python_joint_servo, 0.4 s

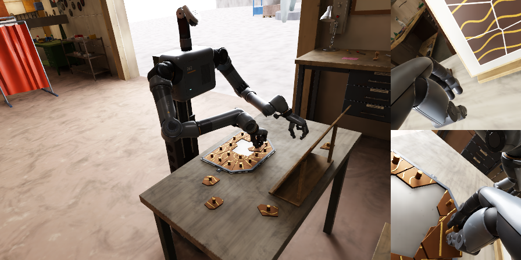R joints 36 32 -60 105 62 -54 -23, 454 70 78, 0 7 -100, 6 100 7, 4, tips 16 34 123, 24 56 126, 6 52 123, -13 42 57. L joints 7 34 -28 102 -1 -67 59, 578 274 72, 7 2 -100, -94 -34 -8, 20, tips 17 -28 123, 25 -65 125, 6 -65 125, -13 -40 66. Torso joints 790. Base. Camera 1073 -907 802, -66 58 -47, 70 71 -10
right.servo_j([0.632, 0.564, -1.052, 1.831, 1.084, -0.936, -0.404])
right.gripper.move(0.004)
right.move_thumb(0.016, 0.034, 0.123)
right.move_index(0.024, 0.056, 0.126)
right.move_middle(0.006, 0.052, 0.123)
right.move_ring(-0.013, 0.042, 0.057)
left.servo_j([0.129, 0.593, -0.482, 1.777, -0.013, -1.162, 1.025])
left.gripper.move(0.020)
left.move_thumb(0.017, -0.028, 0.123)
left.move_index(0.025, -0.065, 0.125)
left.move_middle(0.006, -0.065, 0.125)
left.move_ring(-0.013, -0.040, 0.066)
torso.move(0.790)
base.move(0.000, 0.000, 0.000)

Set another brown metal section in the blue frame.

right.servo_j([0.559, 0.369, -1.166, 1.840, 0.682, -0.948, -0.043])
right.gripper.move(0.000)
right.move_thumb(0.019, 0.051, 0.117)
right.move_index(0.023, 0.043, 0.121)
right.move_middle(0.006, 0.048, 0.121)
left.servo_j([0.384, 0.705, -0.477, 1.394, 0.433, -0.839, 0.595])
left.move_index(0.026, -0.065, 0.125)
left.move_middle(0.006, -0.066, 0.125)
